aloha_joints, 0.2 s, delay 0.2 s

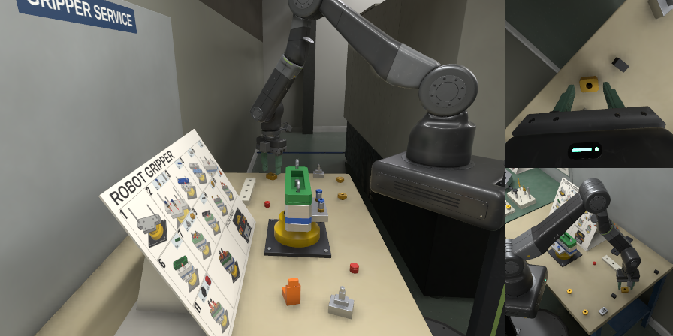R joints -22 63 82 0 35 -77, 575 138 816, 0 0 -100, -99 -16 0, 54. Torso joints 543. Base. Camera -294 848 1201, 77 -55 -32, -59 -81 -3
[-0.385, 1.098, 1.431, -0.004, 0.610, -1.338, 0.49, 0.543, 0.000, 0.000, 0.000]

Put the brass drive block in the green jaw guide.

[-0.385, 1.107, 1.428, -0.005, 0.604, -1.329, 0.49, 0.543, 0.000, 0.000, 0.000]
